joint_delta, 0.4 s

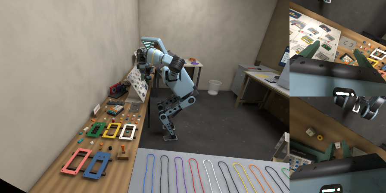R joints 136 27 -99 139 -88 80 -102, 317 -84 12, 0 0 -100, -53 85 0, 26. L joints 30 121 35 114 130 -98 39, 387 355 260, 0 0 -100, 0 100 0, 110. Torso joints 247. Base. Camera 407 1476 645, -3 -89 -46, -100 4 -1

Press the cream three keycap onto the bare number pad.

R500500501500501500500474 B500500500
